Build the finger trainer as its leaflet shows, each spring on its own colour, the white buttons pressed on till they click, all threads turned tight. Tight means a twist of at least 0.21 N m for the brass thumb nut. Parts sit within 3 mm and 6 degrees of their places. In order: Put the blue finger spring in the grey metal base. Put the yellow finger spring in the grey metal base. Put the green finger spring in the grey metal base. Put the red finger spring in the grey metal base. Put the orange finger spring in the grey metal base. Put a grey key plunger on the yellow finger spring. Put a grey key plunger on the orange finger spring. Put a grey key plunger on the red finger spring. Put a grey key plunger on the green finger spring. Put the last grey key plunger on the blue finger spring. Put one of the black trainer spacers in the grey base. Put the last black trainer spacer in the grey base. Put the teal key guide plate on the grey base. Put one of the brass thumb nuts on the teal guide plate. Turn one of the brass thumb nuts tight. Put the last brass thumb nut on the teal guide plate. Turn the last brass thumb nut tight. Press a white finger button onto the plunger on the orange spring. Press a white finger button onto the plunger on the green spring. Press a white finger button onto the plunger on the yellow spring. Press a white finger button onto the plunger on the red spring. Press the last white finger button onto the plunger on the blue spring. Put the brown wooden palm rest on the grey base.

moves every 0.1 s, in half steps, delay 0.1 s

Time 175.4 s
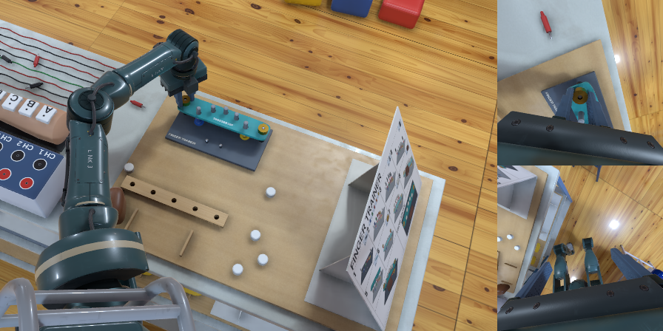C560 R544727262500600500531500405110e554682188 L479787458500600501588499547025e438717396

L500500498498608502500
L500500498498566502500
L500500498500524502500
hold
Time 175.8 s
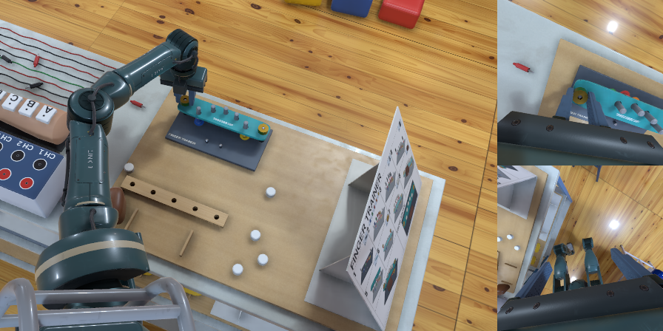C560 R544727262500600500531500405110e554682188 L479787458501600500597499477025e438717396

hold
L500500498500498502510
hold
hold
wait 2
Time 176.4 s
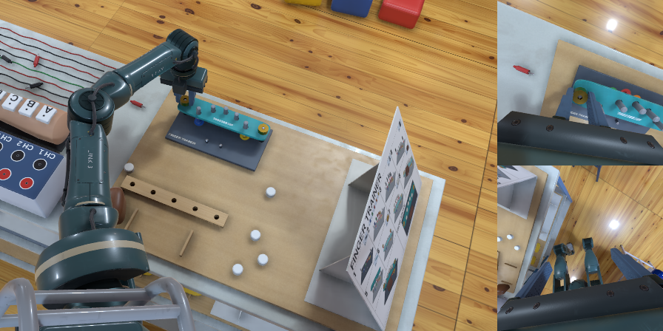C560 R544727262500600500531500405110e554682188 L479787458501600500597500475025e438717396

hold
L498500500500492500500
L498500502500454500500
L500500502500412500500
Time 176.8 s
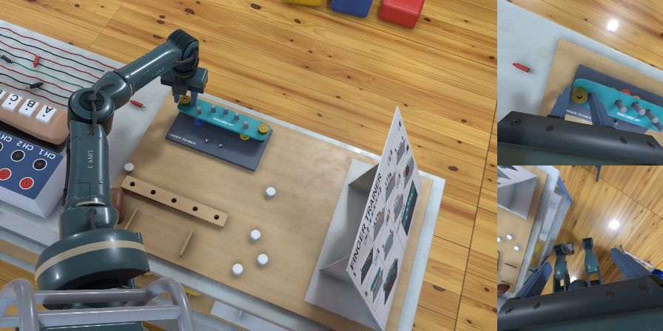C560 R544727262500600500531500405110e554682188 L479787458500600500598500482035e438717396

L500500500502392498500
L500500500502388498500
L500498502500388498500
L500500500500390498500
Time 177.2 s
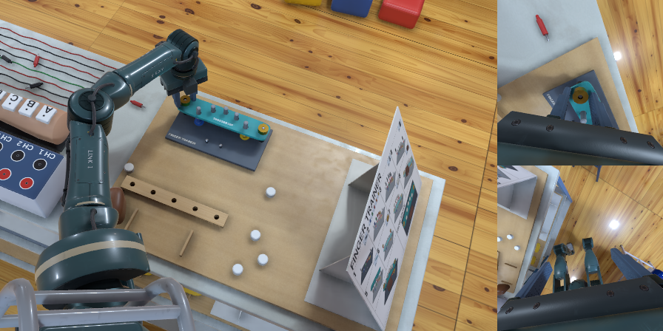C560 R544727262500600500531500405110e554682188 L479787458500600500581500559035e438717396

L500502500502390500500
L500500500502390500500
L500500500500390498500
L500500500500388498500
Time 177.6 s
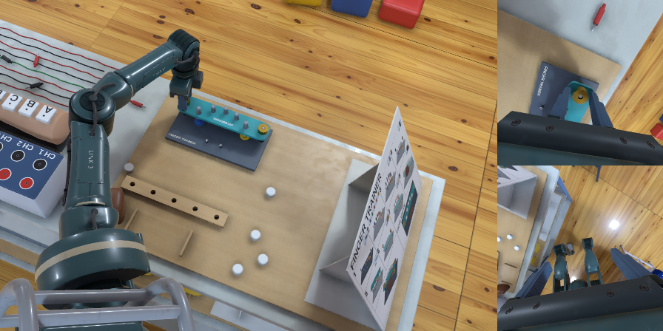C560 R544727262500600500531500405110e554682188 L479787458499600500510500599035e439718396

L500500500502388498500
L500500500502390498500
L498500500502388498500
L500500500500390498500
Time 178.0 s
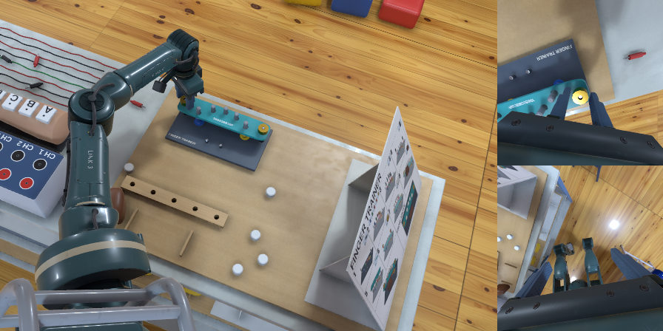C560 R544727262500600500531500405110e554682188 L479787458500600500432500573035e438718396

Re500500502 L500500500500390498500e504494501
L500500500500390500500
L502498500502388498500
L500500500502388500500
